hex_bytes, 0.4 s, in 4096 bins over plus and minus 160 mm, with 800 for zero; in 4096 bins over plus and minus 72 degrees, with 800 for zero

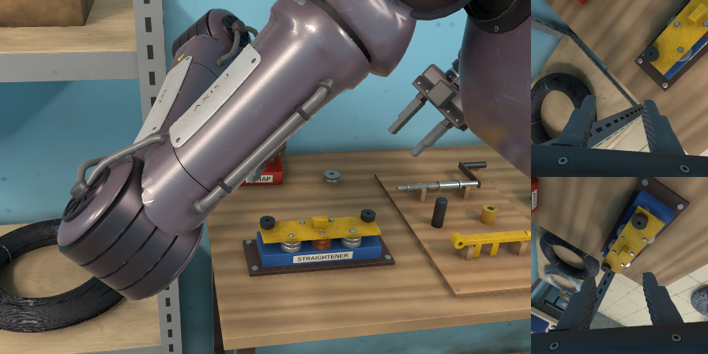R 258 426 890, -60 80 -2, 56 40 -72, 46. L -22 426 787, -10 86 50, 68 42 -60, 46. Base. Camera 656, 2 50 87, 100 -3 0

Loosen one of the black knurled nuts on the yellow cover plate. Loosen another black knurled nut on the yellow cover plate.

7687B98C27BA963C3295792B7D38317447A59BE953800800800
